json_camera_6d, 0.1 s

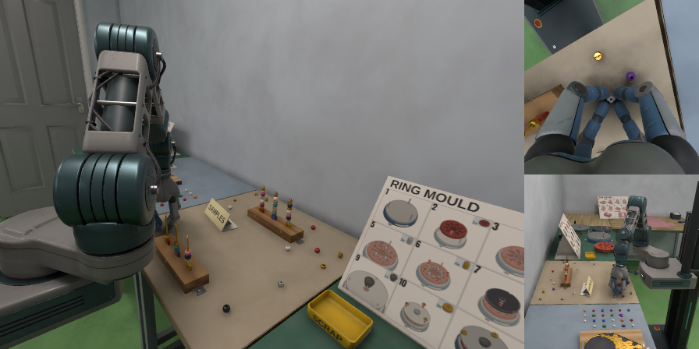R -314 158 805, -6 95 31, 50 -24 83, 21, tips 0 -20 157, 20 0 157, 0 20 157, -19 0 157. Base. Camera 442, 7 -95 -31
{"arm": {"position": [-0.314, 0.158, 0.805], "rotation": [-0.865, -0.208, 0.456, 0.497, -0.238, 0.834], "gripper": 0.021, "thumb": [0.000, -0.020, 0.157], "index": [0.020, 0.000, 0.157], "middle": [0.000, 0.020, 0.157], "ring": [-0.019, 0.000, 0.157]}, "base": [0.000, 0.000, 0.000]}

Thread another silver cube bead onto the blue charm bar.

{"arm": {"position": [-0.314, 0.162, 0.807], "rotation": [-0.865, -0.209, 0.456, 0.497, -0.240, 0.834], "gripper": 0.023, "thumb": [0.000, -0.021, 0.158], "index": [0.021, 0.000, 0.158], "middle": [0.000, 0.021, 0.158], "ring": [-0.021, 0.000, 0.158]}, "base": [0.000, 0.000, 0.000]}
